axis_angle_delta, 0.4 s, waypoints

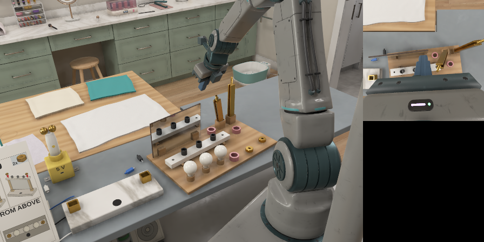R 561 -231 257, 50 -12 -86, -19 -98 3, 0. Camera -158 560 759, 62 -59 -51, -71 -70 -5

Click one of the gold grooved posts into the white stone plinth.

position: -6.0 -1.5 -0.3; rotation: -0.89 -0.42 0.17 22.2; gripper: 4.6
